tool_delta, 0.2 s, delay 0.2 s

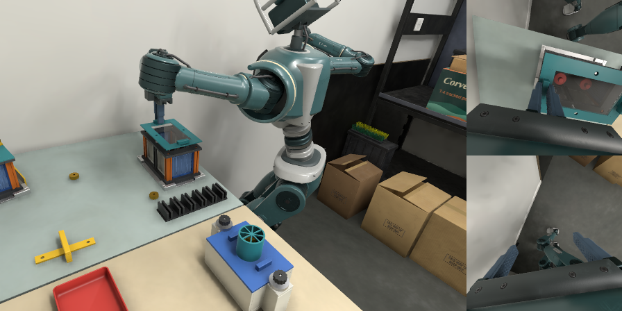R 345 396 1530, 0 100 0, 97 0 -23, 110. L -215 456 1017, 0 100 0, 60 0 -80, 11. Base. Camera 613, 5 49 87, 99 -11 0

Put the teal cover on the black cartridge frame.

R500500500 L500500503500500500489
